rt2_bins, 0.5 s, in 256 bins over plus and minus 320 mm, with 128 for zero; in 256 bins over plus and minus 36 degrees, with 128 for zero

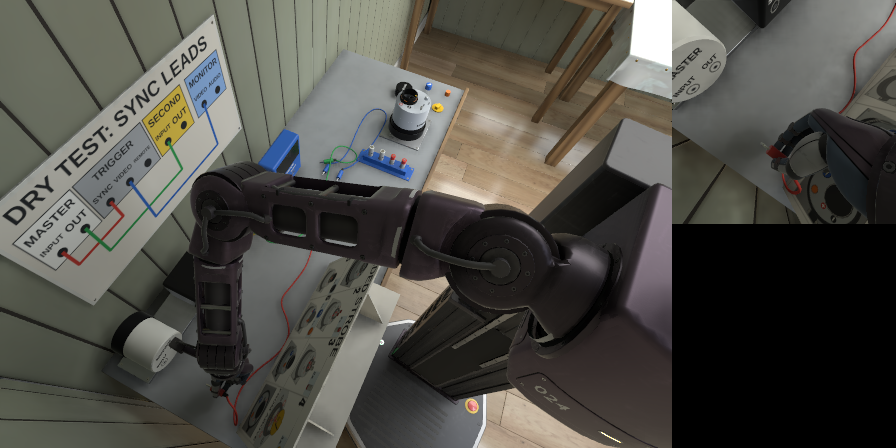R 345 -421 840, 70 9 -70, -69 -12 -71, 7, tips 11 29 104, 19 49 105, 4 49 105, -9 36 47, -18 35 43. Base. Camera 290 -221 1644, -43 -25 -87, -57 82 5

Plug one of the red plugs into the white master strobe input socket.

0 129 126 124 128 128 128 255 128 128 128 128 128 128 128 128 128 128 128 128 128 128 128 128 128 128
